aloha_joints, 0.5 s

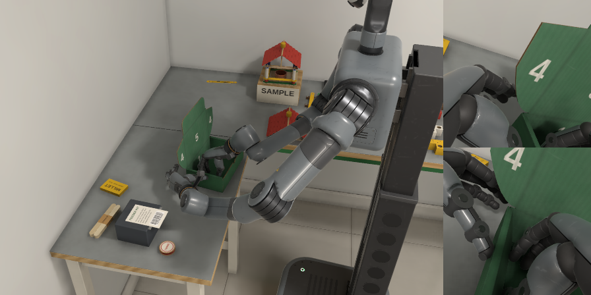R joints 13 11 -55 89 -20 -66 85, 516 32 30, 11 21 -97, 96 -26 5, 33, tips 14 22 123, 26 71 125, 6 71 124, -15 71 121. L joints 31 45 -73 72 21 25 105, 578 75 61, -8 -92 -38, -100 8 -1, 96, tips 16 14 120, 29 -102 125, 6 -107 125, -18 -108 121. Torso joints 753. Base. Camera 82 1265 1152, 24 -76 -61, -96 -30 -1
[0.545, 0.777, -1.275, 1.258, 0.371, 0.440, 1.834, 1.00, 0.016, 0.014, 0.120, 0.029, -0.102, 0.125, 0.006, -0.107, 0.125, -0.018, -0.108, 0.121, 0.232, 0.192, -0.958, 1.546, -0.356, -1.145, 1.490, 0.34, 0.014, 0.022, 0.123, 0.026, 0.071, 0.125, 0.006, 0.071, 0.124, -0.015, 0.071, 0.121, 0.753, 0.000, 0.000, 0.000]

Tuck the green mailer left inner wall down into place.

[0.535, 0.767, -1.259, 1.272, 0.373, 0.418, 1.820, 1.00, 0.018, 0.017, 0.119, 0.029, -0.106, 0.124, 0.006, -0.107, 0.124, -0.018, -0.107, 0.121, 0.327, 0.170, -1.044, 1.479, -0.320, -1.179, 1.576, 0.35, 0.021, 0.021, 0.124, 0.026, 0.072, 0.125, 0.006, 0.071, 0.124, -0.015, 0.071, 0.121, 0.753, 0.000, 0.000, 0.000]
